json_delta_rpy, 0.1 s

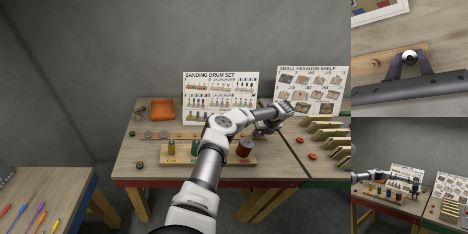R 814 -445 26, 29 0 -96, 0 -100 0, 33. Base. Head 0 41. Camera 254 0 634, 75 0 -66, 0 -100 0

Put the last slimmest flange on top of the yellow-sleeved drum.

{"arm": {"position": {"x": 0.0, "y": 0.0, "z": 8.0}, "grip": 0.01}}
